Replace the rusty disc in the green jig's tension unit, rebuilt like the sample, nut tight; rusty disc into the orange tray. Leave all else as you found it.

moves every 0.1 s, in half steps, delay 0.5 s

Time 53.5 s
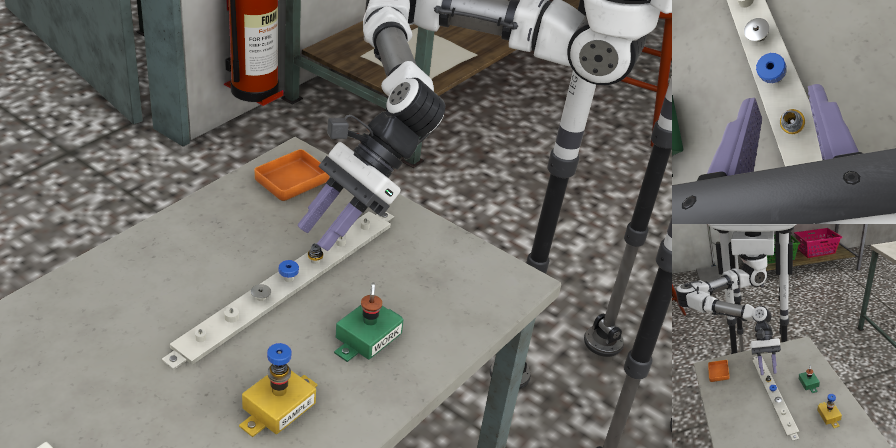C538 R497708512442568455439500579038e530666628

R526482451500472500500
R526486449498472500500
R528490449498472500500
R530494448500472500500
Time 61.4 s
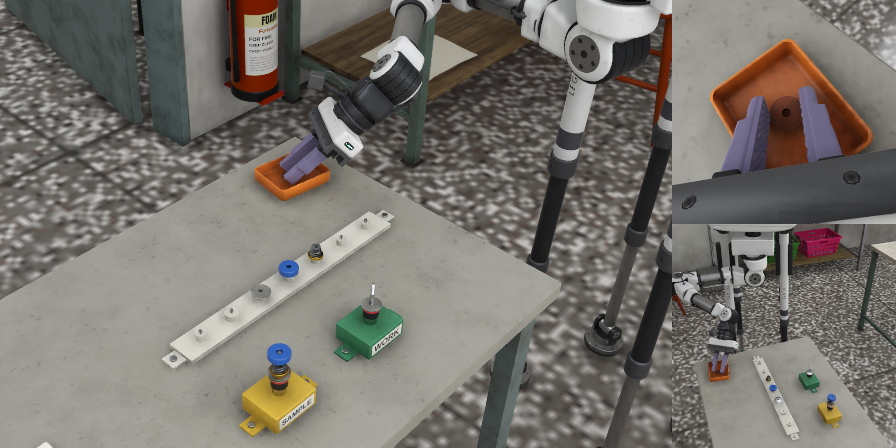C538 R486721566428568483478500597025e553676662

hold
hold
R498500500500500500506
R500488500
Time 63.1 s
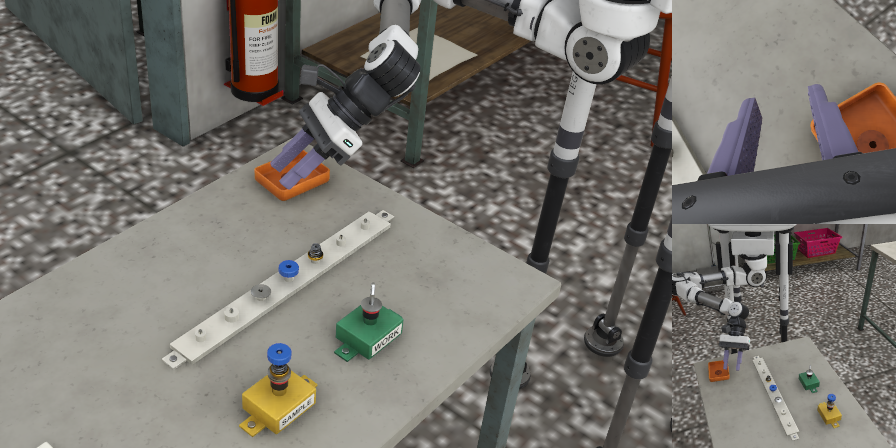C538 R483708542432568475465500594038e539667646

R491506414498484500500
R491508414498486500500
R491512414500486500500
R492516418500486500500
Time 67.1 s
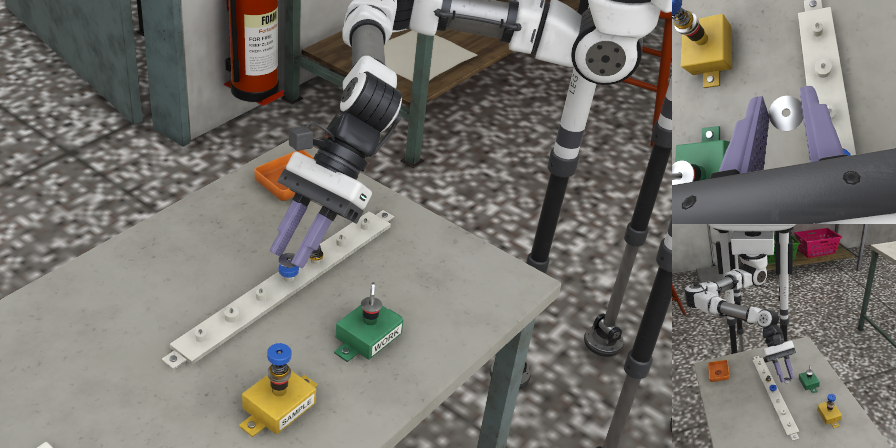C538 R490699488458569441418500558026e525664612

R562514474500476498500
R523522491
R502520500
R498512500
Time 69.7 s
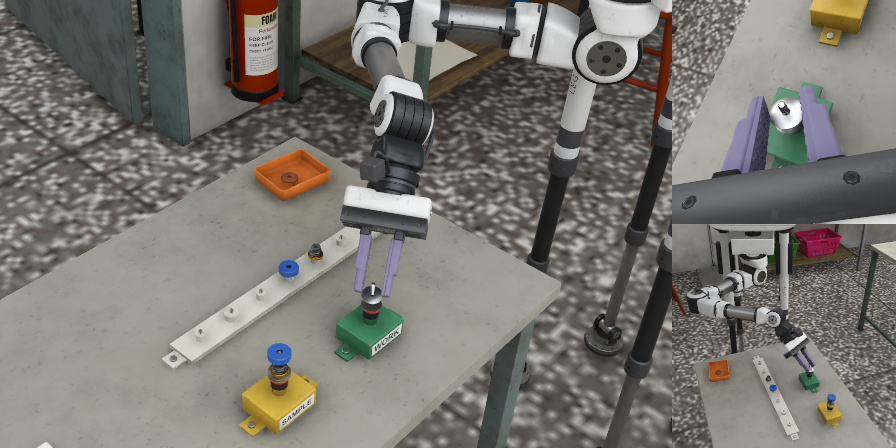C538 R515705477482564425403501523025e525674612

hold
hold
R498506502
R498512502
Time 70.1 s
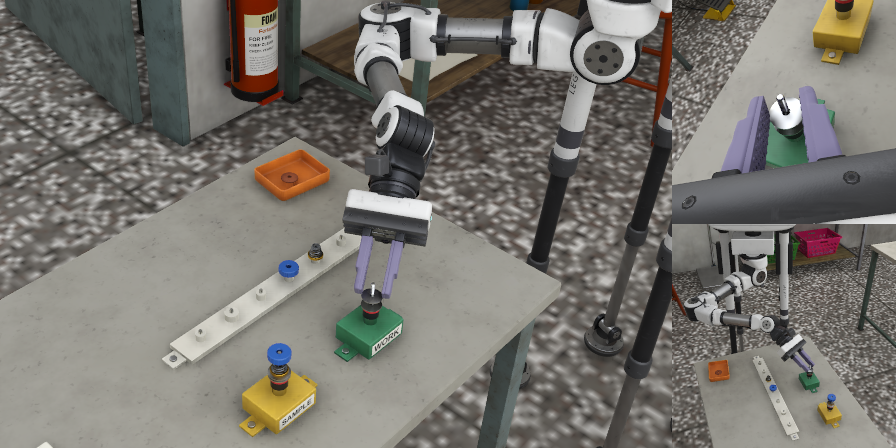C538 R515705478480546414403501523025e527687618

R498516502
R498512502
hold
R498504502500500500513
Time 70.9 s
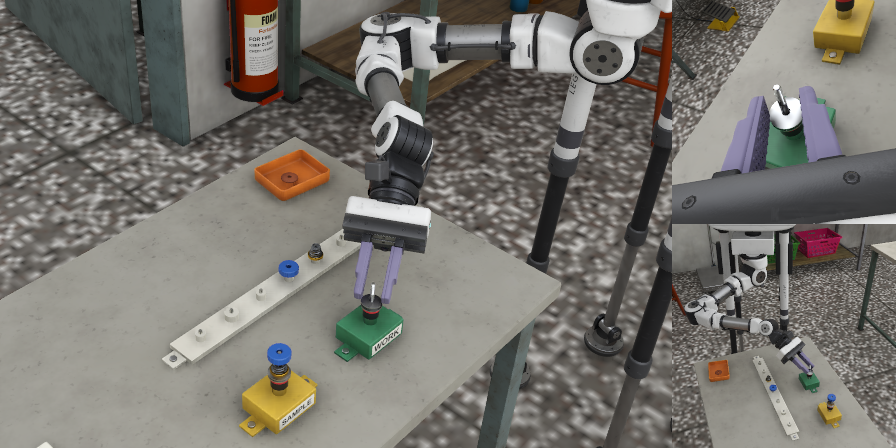C538 R515707478479545413403500523025e527689619

hold
hold
hold
hold
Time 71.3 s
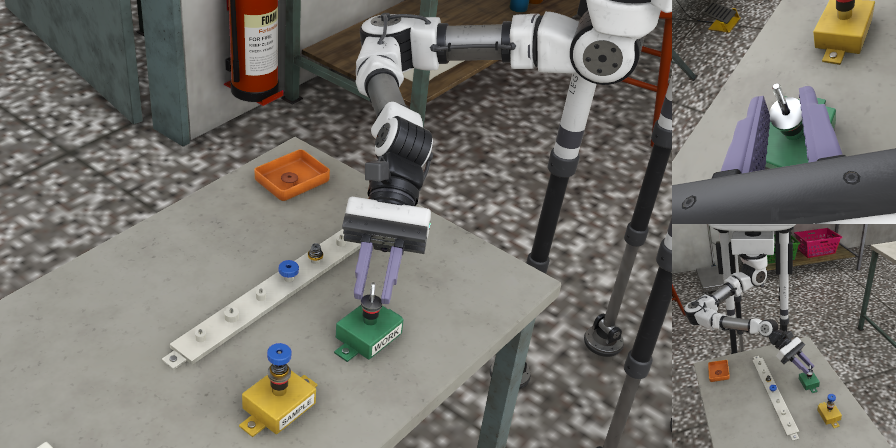C538 R515708478480545413403500523033e528689619

R500490498
R500478500
R502466500e496472499
R502456500e495468497
R502452500e495464497
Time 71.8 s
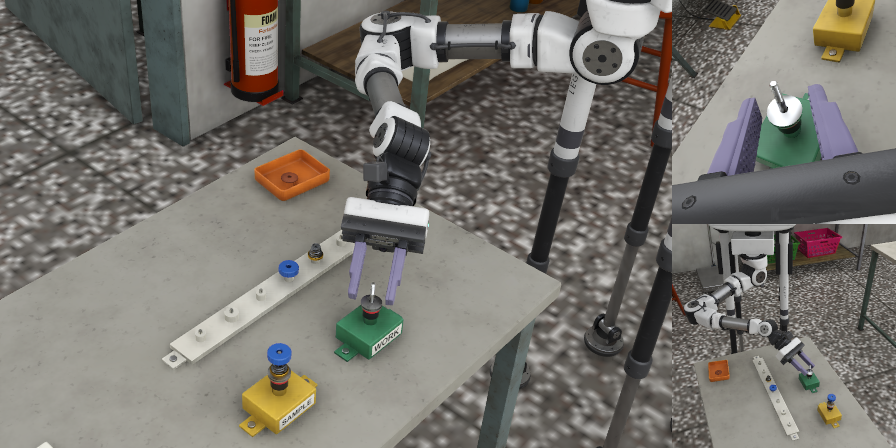C538 R515708478480545413402500522038e528688619

R499456504500502500500e498470498
R484468528505514497500e502472518
R469484554509526494500
R466496561511528494500
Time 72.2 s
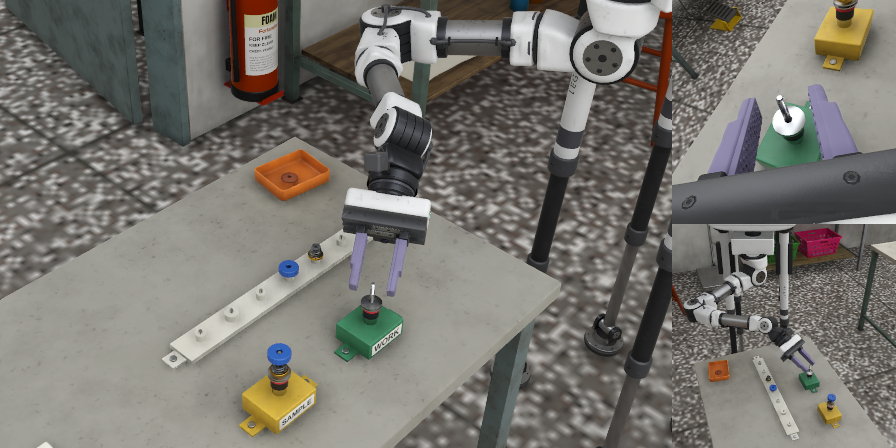C538 R515701478480545413402500522038e527683619

R472502551509526494500
R477506544509524494500
R478510542509524494500
R478512540509522494500
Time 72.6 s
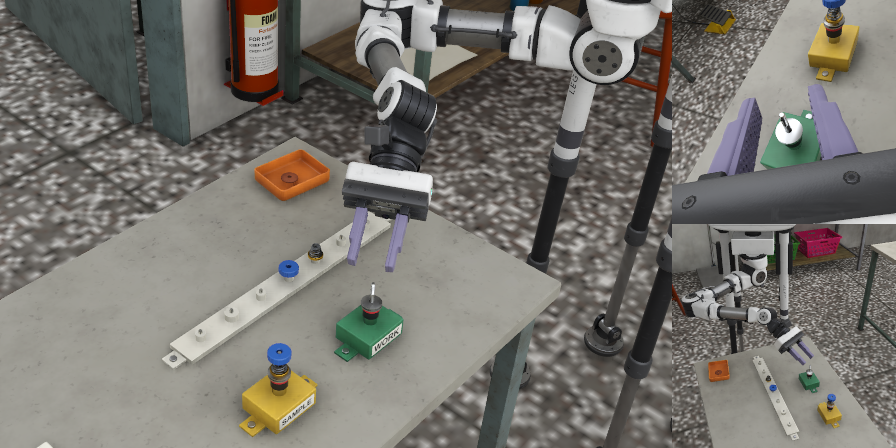C538 R512695484473549417405501531038e527678622

R478514538509522494500
R478516538509522494500
R480518537509524494500e500484508
R480520537509524494500
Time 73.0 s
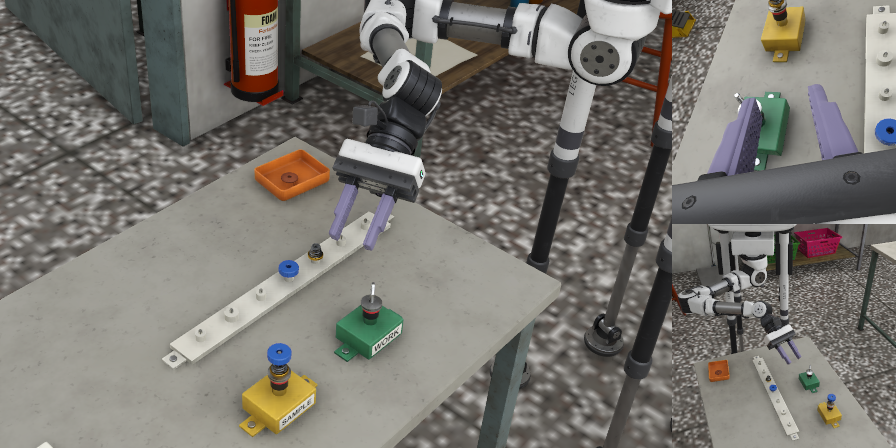C538 R507696494461555426412503548038e529676626

R480524537509522496500
R479530535509522494500
R481534533509524494500
R483540533511526494500
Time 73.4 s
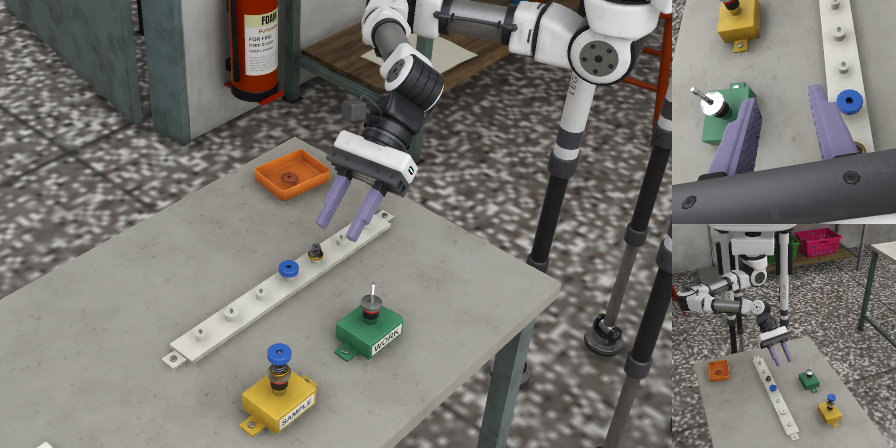C538 R502699502453562437421503562038e529674628

R484546528511526494500
R489548517507518496500
R495546507
R500536502
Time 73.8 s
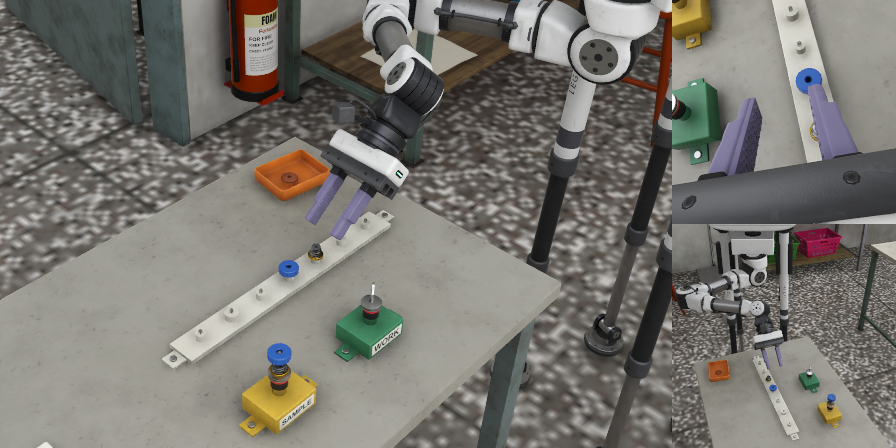C538 R498705509446567449433502574038e530673629

R502524500
R500512500
hold
R500500500
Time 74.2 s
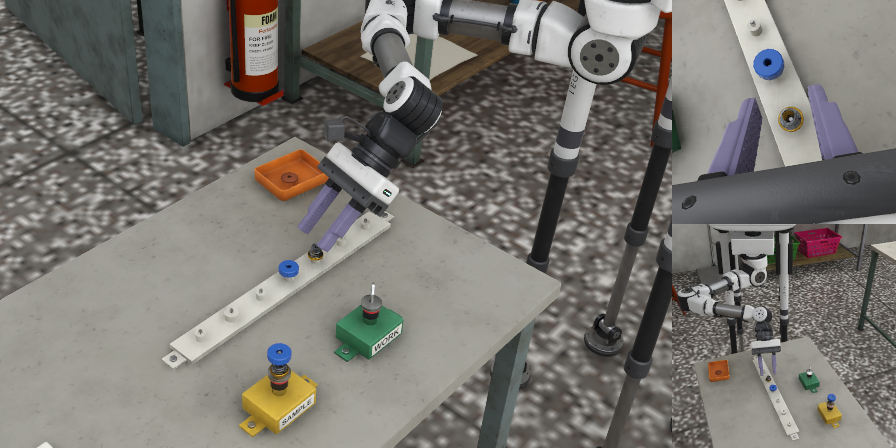C538 R496714513442571460443500582038e529676627

hold
R500502500
R500506498
R499510496
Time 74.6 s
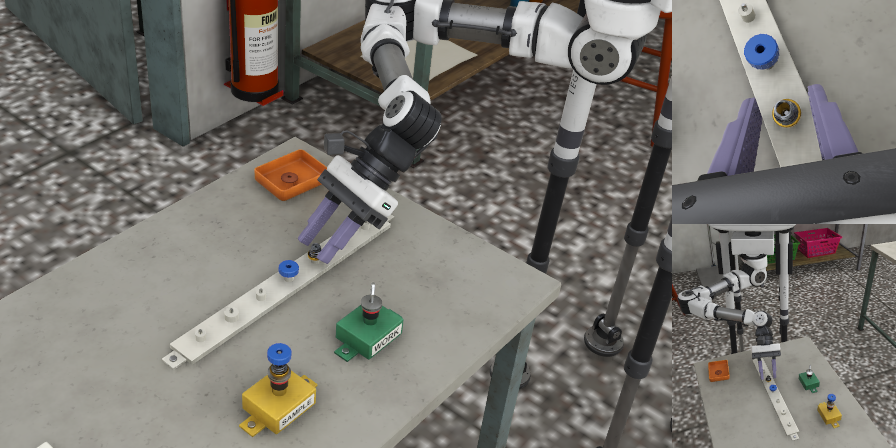C538 R496718513442571460443500582038e529678627

hold
R500504498500500500462
hold
R500500500500498500500
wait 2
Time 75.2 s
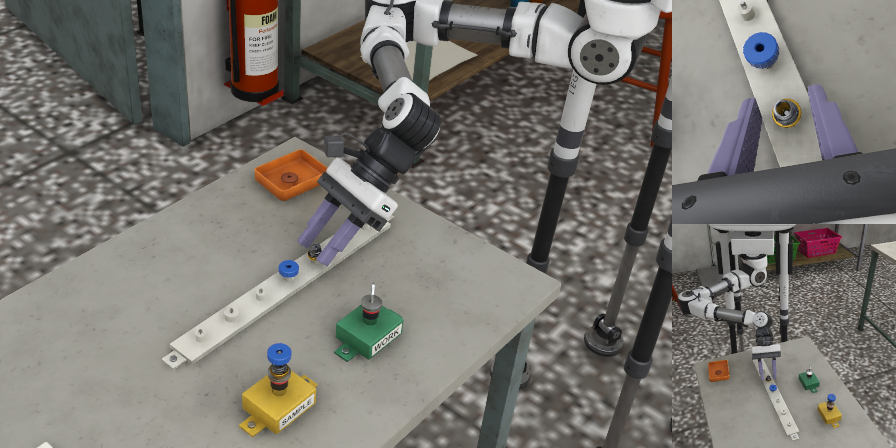C538 R496719513442571460443500582038e529679627

hold
hold
hold
R500484500
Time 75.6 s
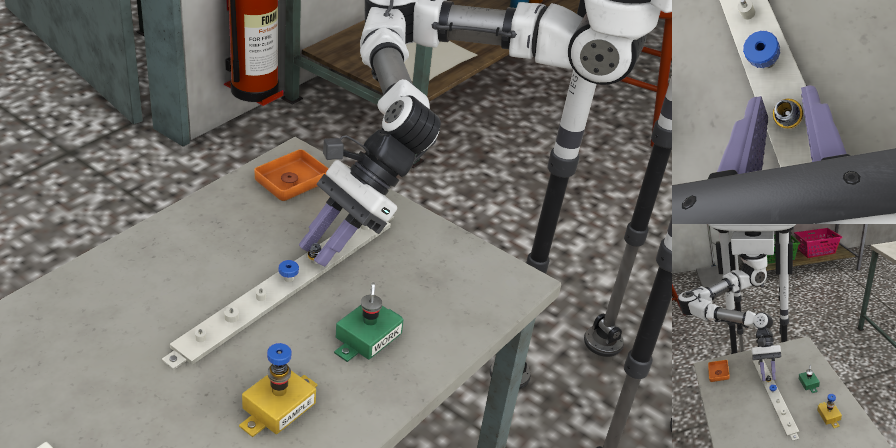C538 R496719513442571460442500582021e529679627

R502466498500498498500
R506448490500488498500
R512438479500480500500e498462502
R517438467500472500500
R524444458500470500500
R528454449500468500500
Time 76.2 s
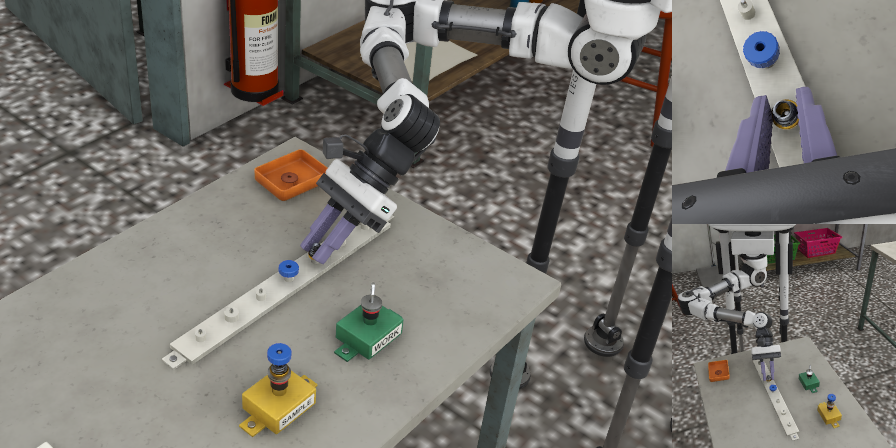C538 R496717513443571459442500581020e529677627

R531460444500466500500
R532466442498466500500
R534472439498466500500
R533478437500466500500
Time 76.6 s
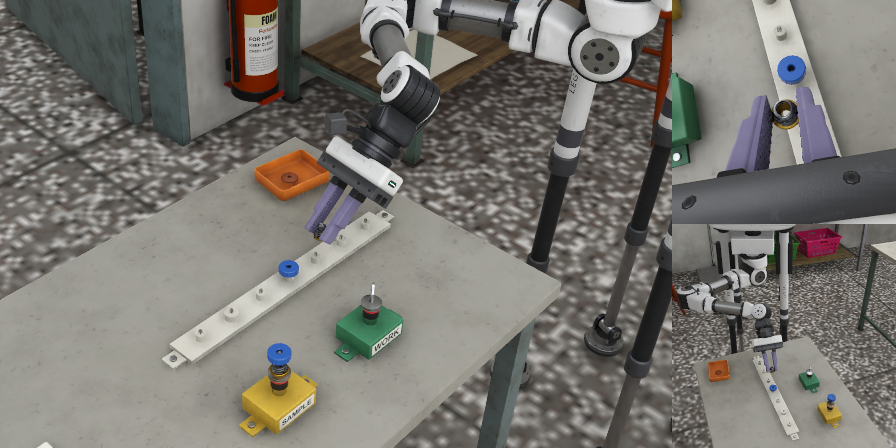C538 R499705508450572451430500571020e528670626

R535486435500466500500
R541494425498464500500
R541502424498466500500
R528514449500478500500
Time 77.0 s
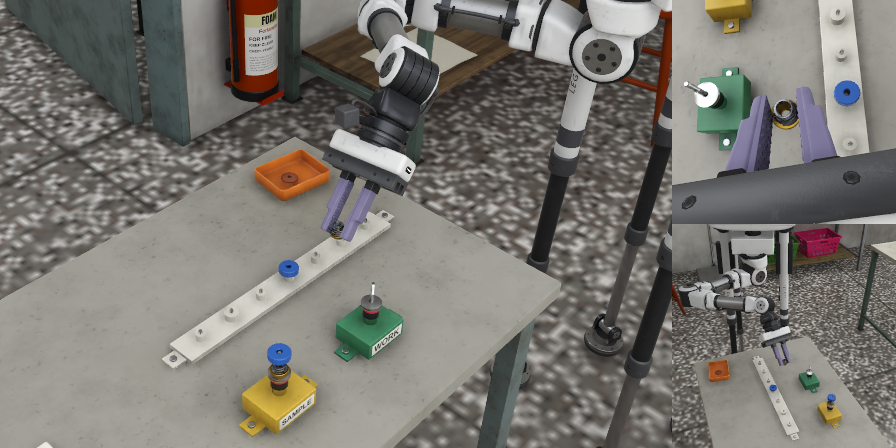C538 R504698498461572442417500555020e527668621

R510522481
R502518500
R498512502
hold
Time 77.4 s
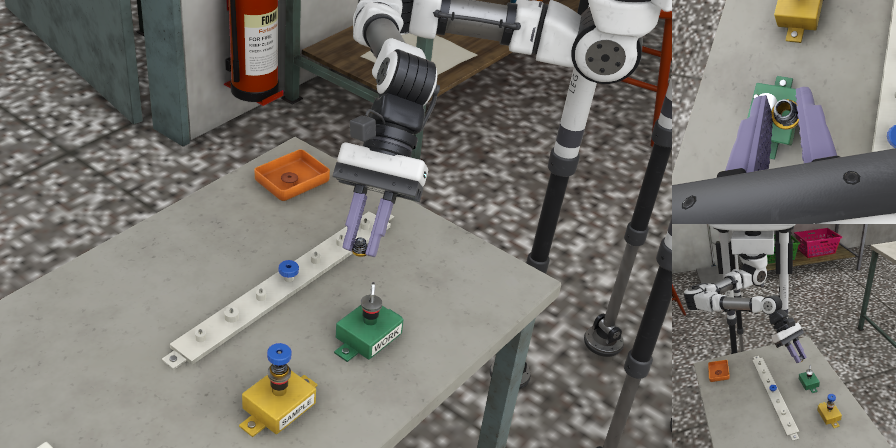C538 R513695481480571433404500529020e524669608

hold
hold
R500502500
R498504498
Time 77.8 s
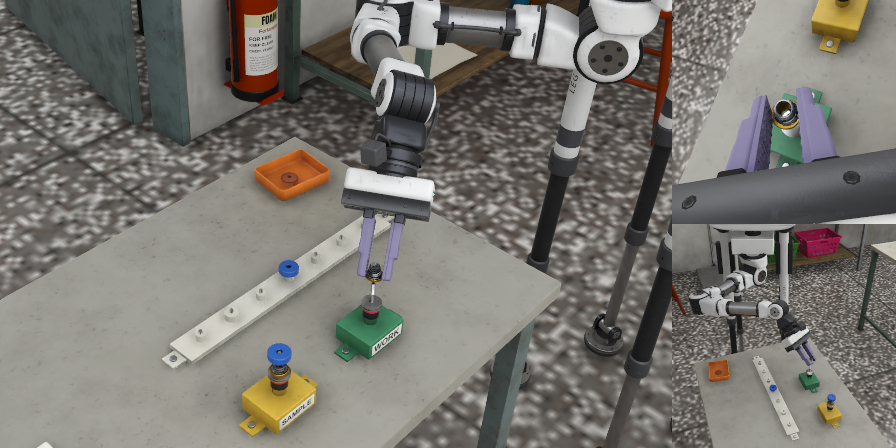C538 R515698477484571432403500523020e524671606

R498508498
R498512500
R500518500
R500522500
R500522500
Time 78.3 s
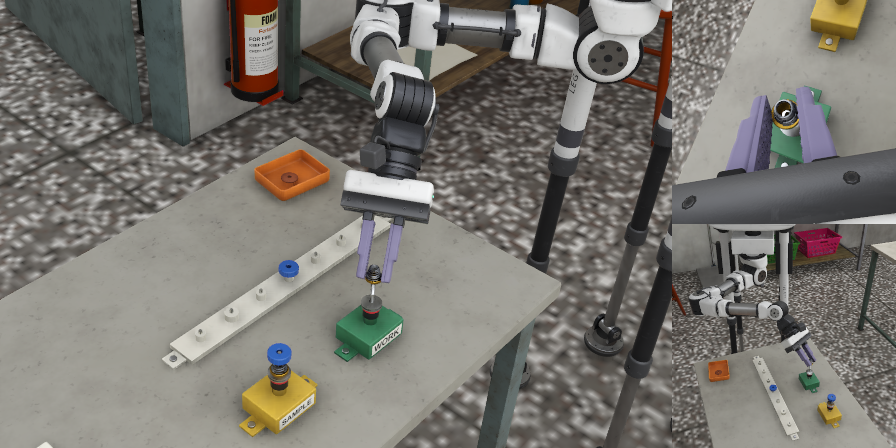C538 R515699477484571432403500523020e524671606

R500518500
hold
hold
hold
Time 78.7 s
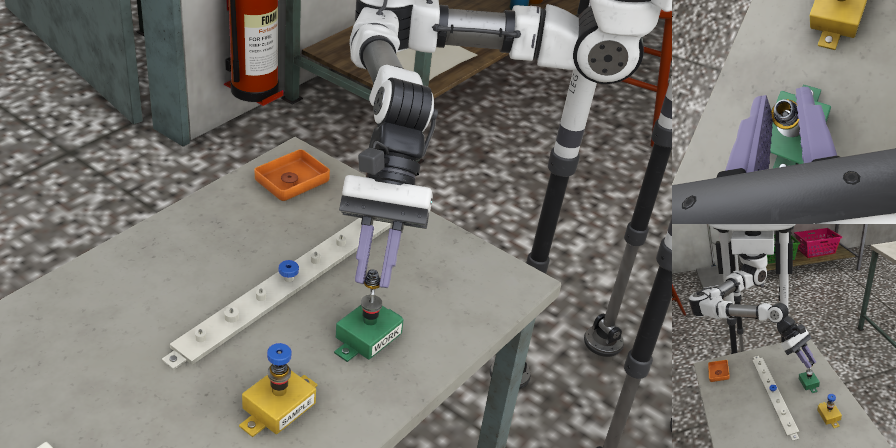C538 R515702477484571432403500523020e524673606

R500506500
R498512500
R498518502
R498520500
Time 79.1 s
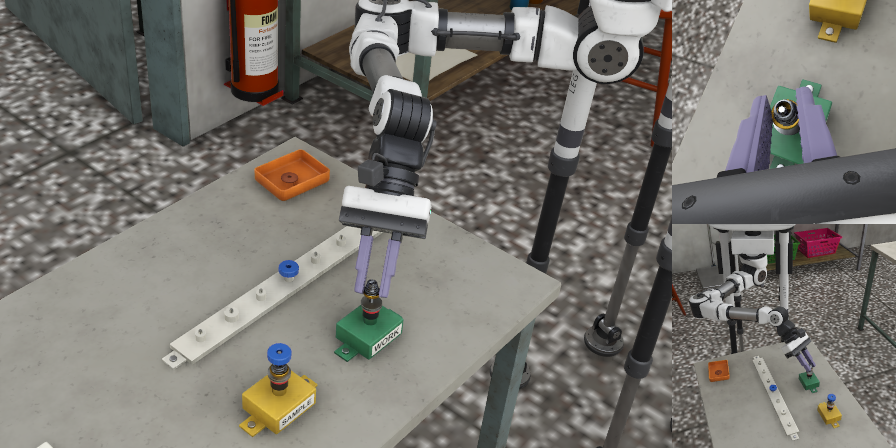C538 R515705477484571432403500523020e524674606

R500522500
R500522500504500499518
hold
R498522500506498499500
hold
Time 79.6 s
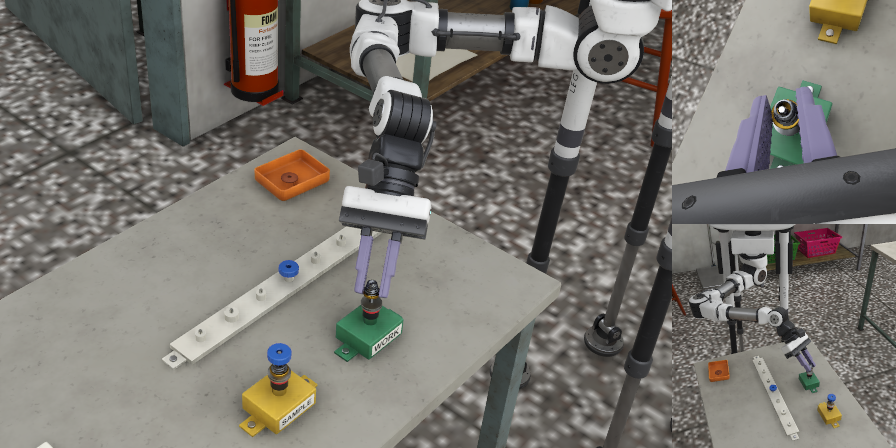C538 R515705477483570431403500523020e524675607

R500500500
R502498502
hold
hold
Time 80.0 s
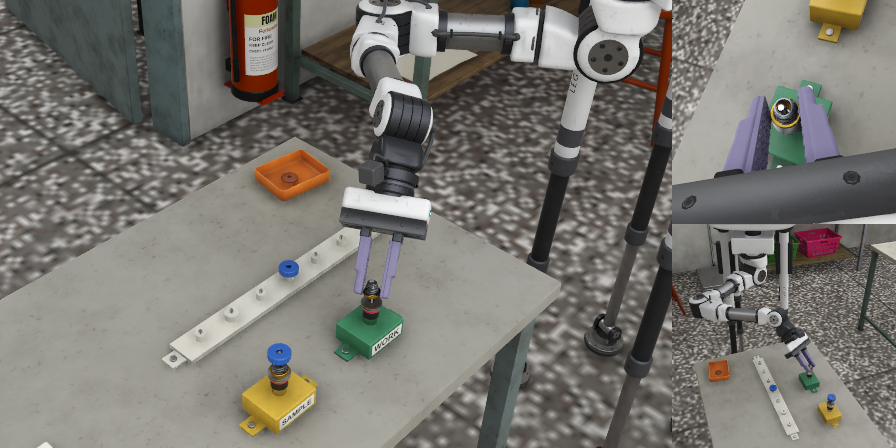C538 R514708477484571431403500523037e524676607

hold
R500486500
R500468500
R502450500
R497444503502498500500
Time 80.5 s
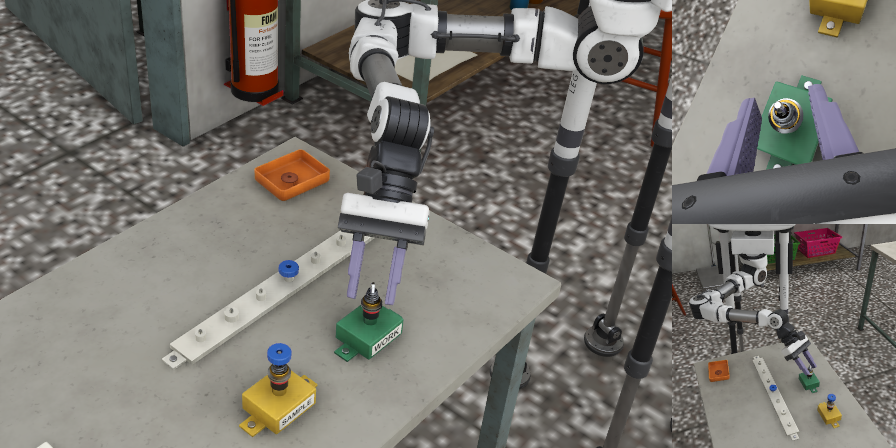C538 R515708477484572432403500522038e524676607

R478456521515494501500
R458474542527490500500
R452490550531486499500
R455502545530486497500
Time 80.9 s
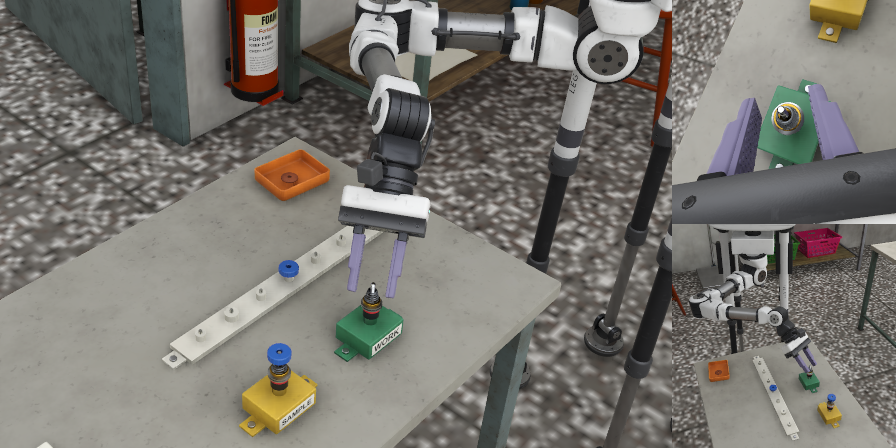C538 R515702477484572432403500522038e524672606

R460510542531486499500
R462514539531486499500
R463518537529488500500
R465520534529488500500
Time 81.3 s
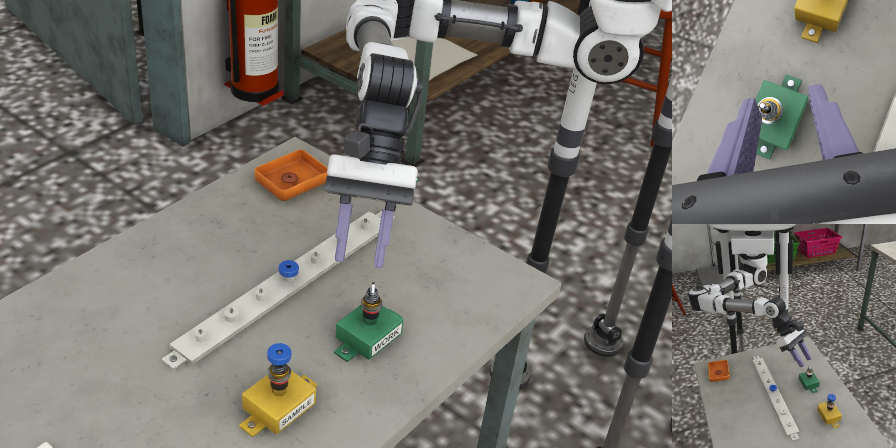C538 R508695484489581443401497516038e524664606

R467524534529488500500
R467528534531488499500
R467534534531488499500
R468538532531486499500
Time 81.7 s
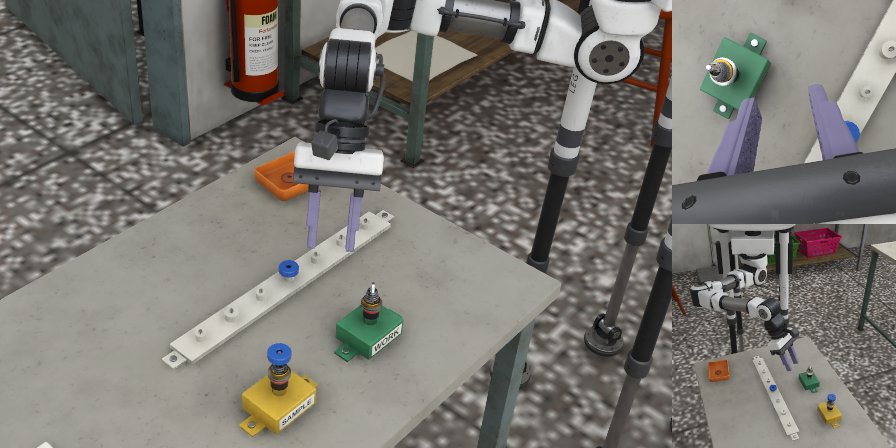C538 R500698492495592460400496505038e524660602

R472548529531486499500
R478552523529488500500
R488548513518492500500
R495536503508496500500
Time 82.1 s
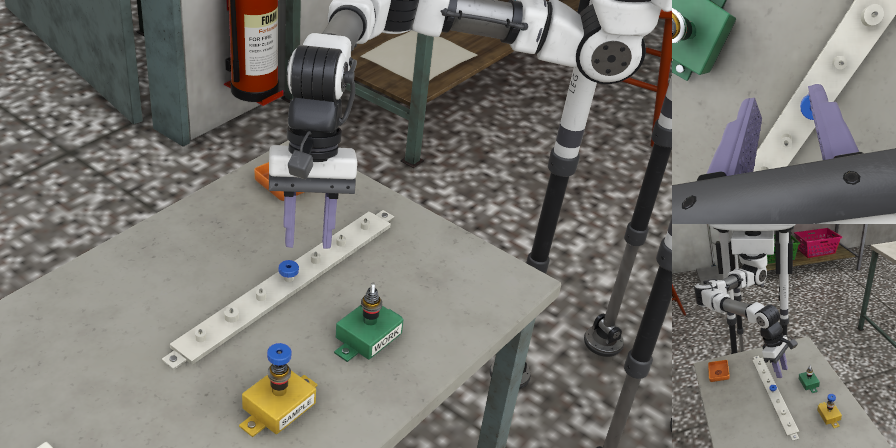C538 R493704500499598481400498495038e524658595

R498520500
R500506500
hold
hold
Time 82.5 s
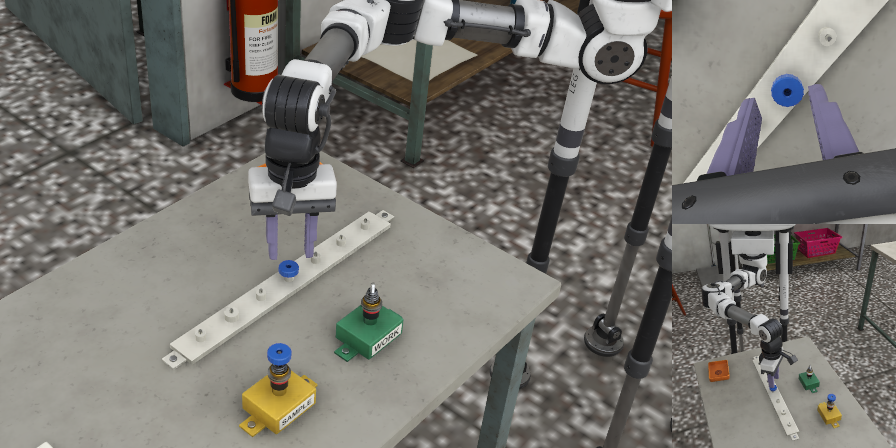C538 R488714505501600499401500486038e524659588

R500508500
R500516500
R498520500
R498516500
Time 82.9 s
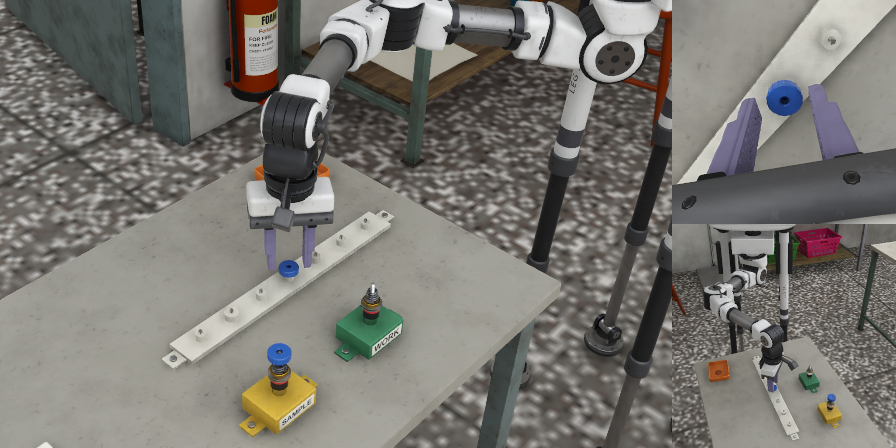C538 R488717505500600500401500485038e524660587

hold
R500502500500500500462
hold
R500500500500498500500
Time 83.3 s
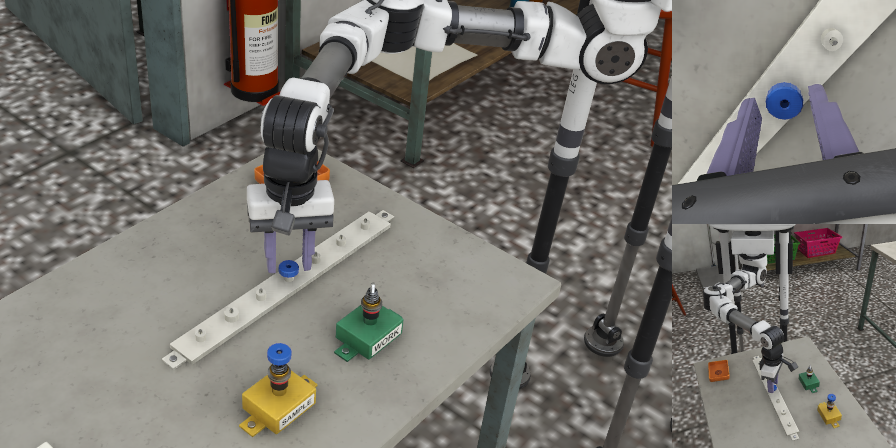C538 R488719505500600500401500485038e524661588

hold
hold
hold
hold
hold
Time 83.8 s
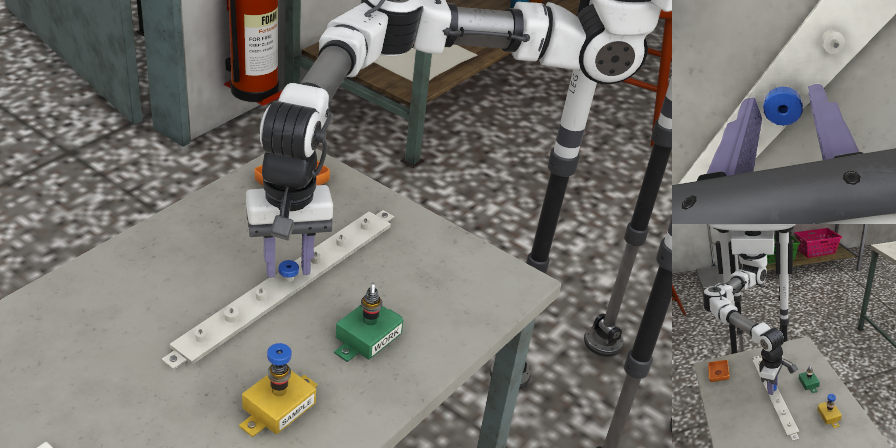C538 R488720505500600500401500485038e524662588

R500488500
R502472498500498500500
R507454494500490502500
R512446491500478502500
R519446484500472500500
R524452478500470500500
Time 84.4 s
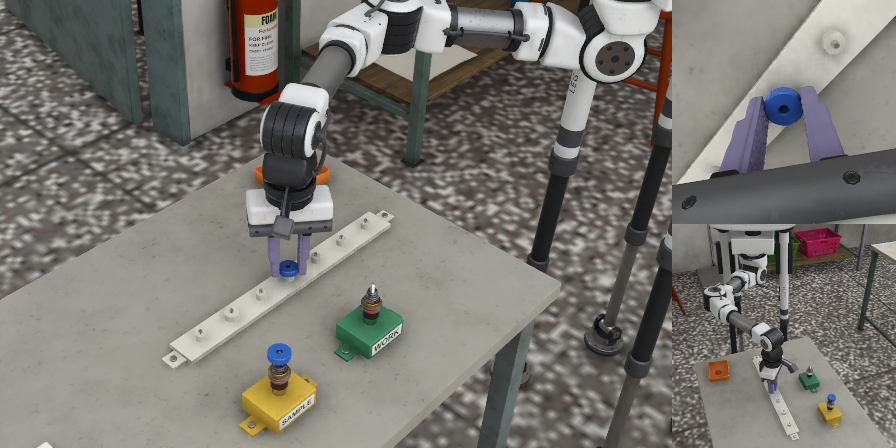C538 R488720505500600500401500484027e524662588

R527460476500472500500
R529464473500472500500
R530470471500470500500
R531474473502470500500
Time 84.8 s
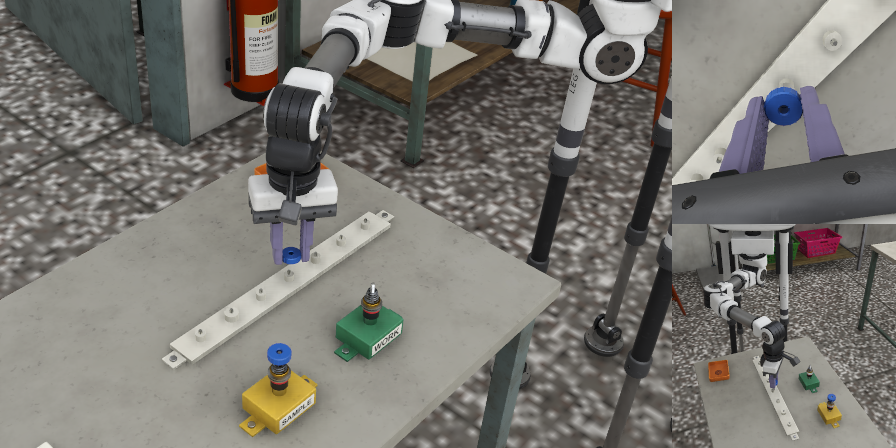C538 R489712504500600500403500477027e524658587

R532480470500470500500
R532482470500470500500
R534484468500470500500
R536486468500472500500
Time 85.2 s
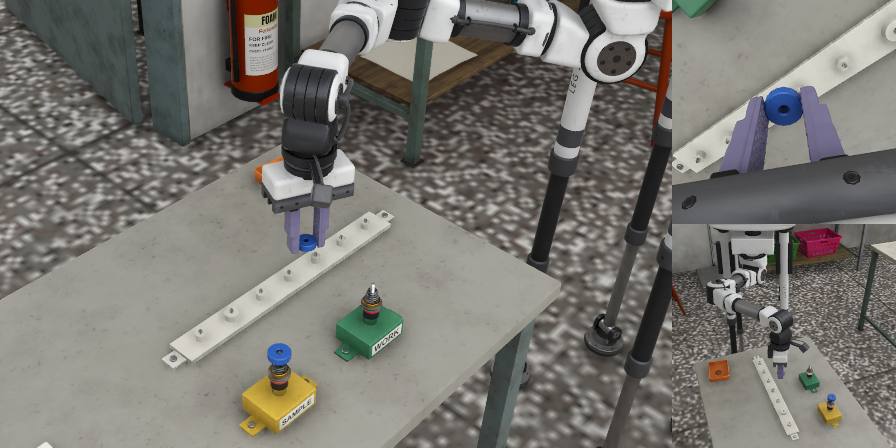C538 R495702498500600500411500455027e526653582

R539490465500472500500
R541492462500470500500
R544500458500468500500
R546508457500470500500
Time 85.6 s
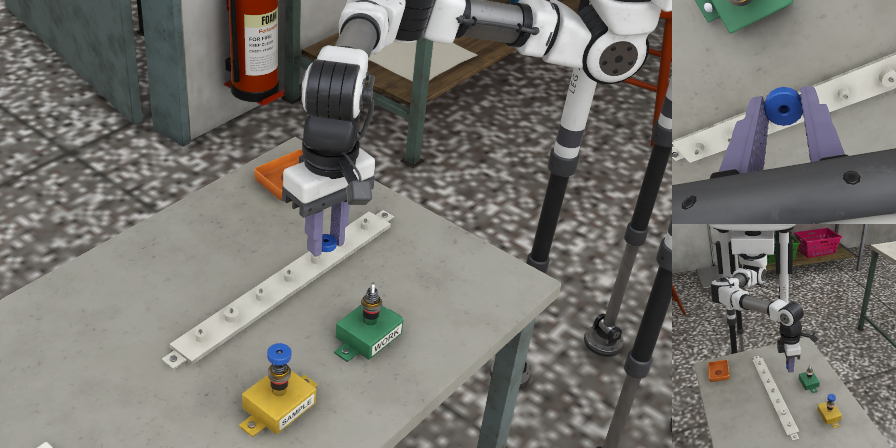C538 R502698492500600500423500436027e527651577

R531516473500480500500
R510520490
R500516500
R500510500
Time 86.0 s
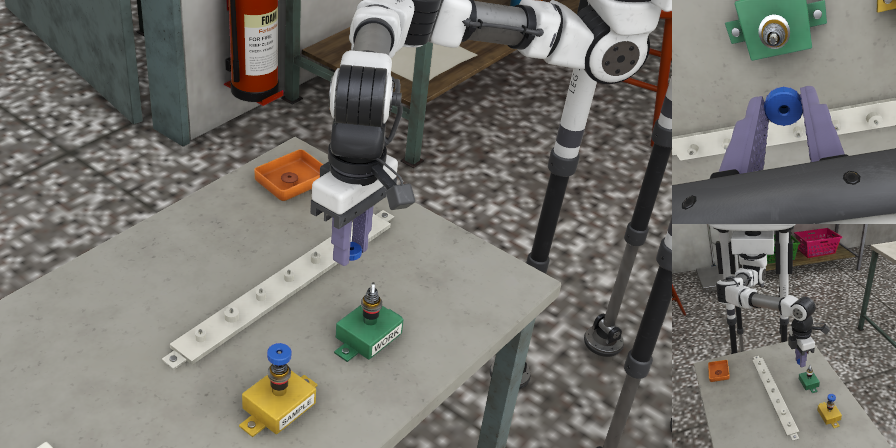C538 R510696484500600500439500421027e529651570

R500504500
hold
hold
R500502500
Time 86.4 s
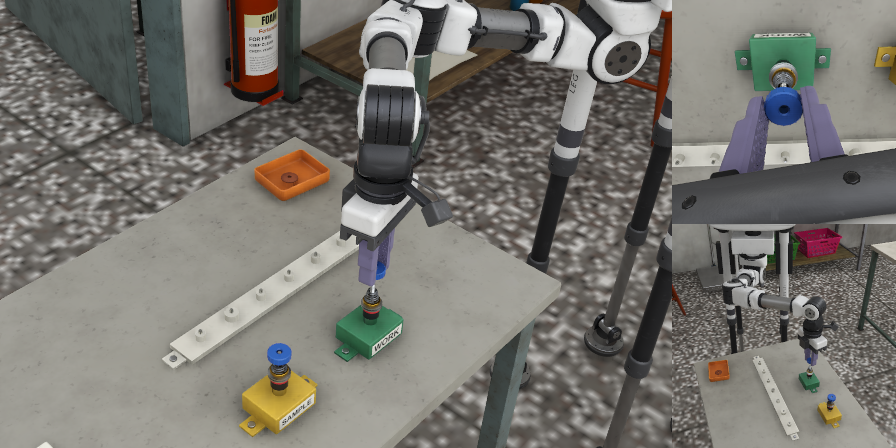C538 R515699479500600500448500414027e529653567

R500504500
R500508500
R500512500
R500512500
R500510500
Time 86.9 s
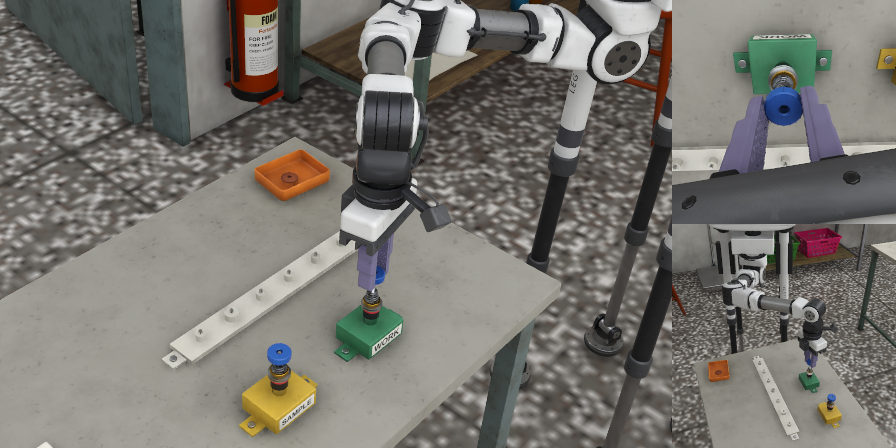C538 R515700479500600500448500414027e529653567

R500508500
R500506500
R500504500
hold
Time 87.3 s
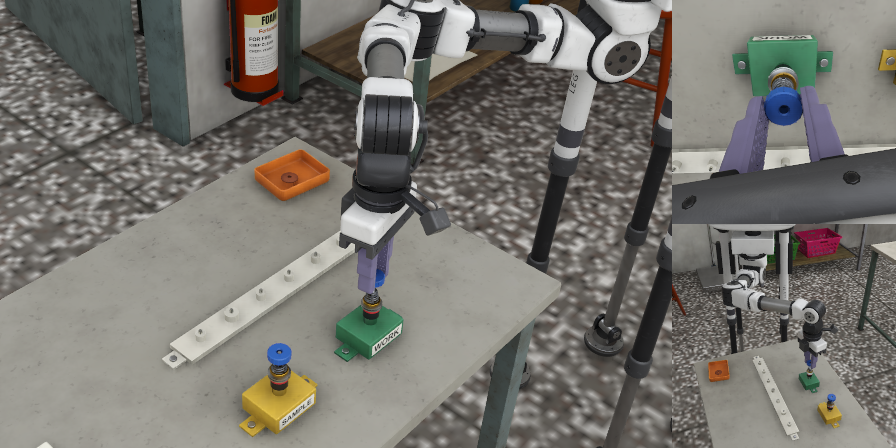C538 R515701479500600500448500414027e529654568

hold
R500502500500542500500
R500502500500586500500
R500502500500608498500
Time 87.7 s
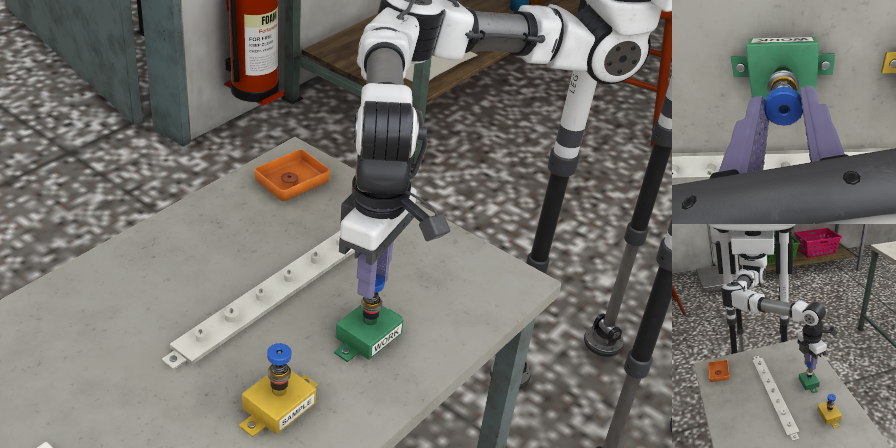C538 R515703479500600500448500414027e529655568

R500502500500608498500
R500502500500608498500
R500502500500608498500
R500502500500610498500
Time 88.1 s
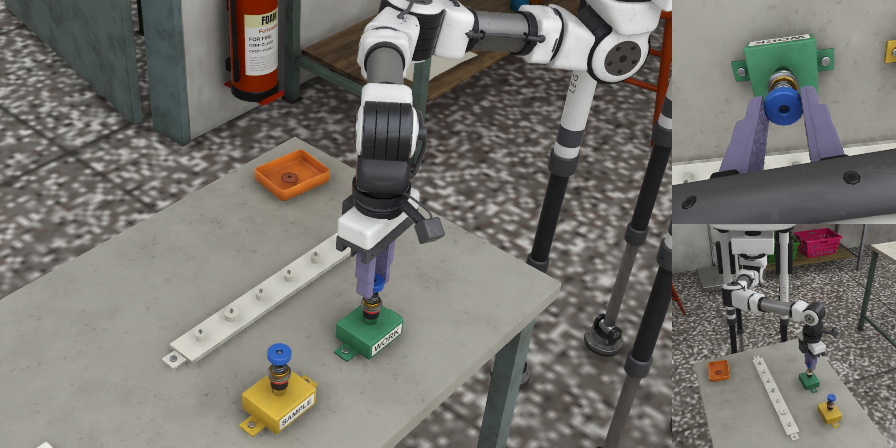C538 R515703479500600500432500426027e529654568

R500502500500610498500
R500502500498608498500
R500502500498608498500
R500502500497610497500
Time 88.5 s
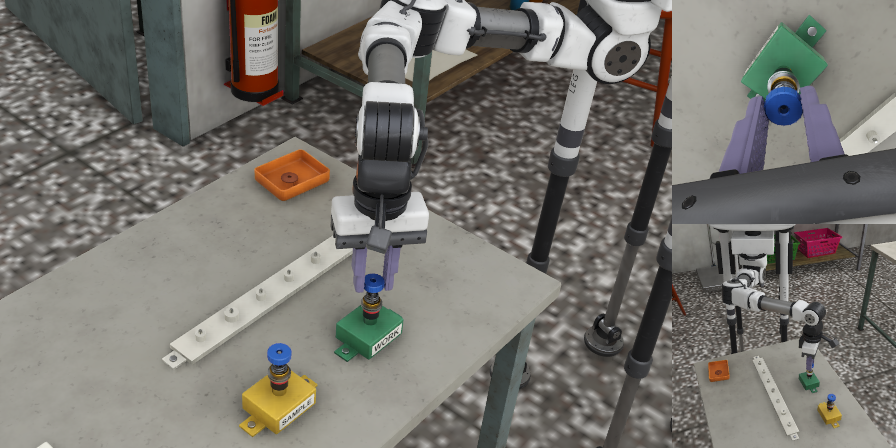C538 R515703479500600500400500505027e530651568

R500502500497610497500e501496504
R500502500497608497500
R500502500497608497500
R500502498498608498500
